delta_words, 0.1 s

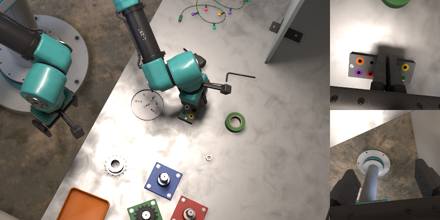R -230 1140 398, 0 100 0, -59 0 -81, 94. L 166 1322 513, 32 94 -15, -42 0 -91, 4. Camera 1371, 4 94 34, 100 -4 0

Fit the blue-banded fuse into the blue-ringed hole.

L down 4 close 4
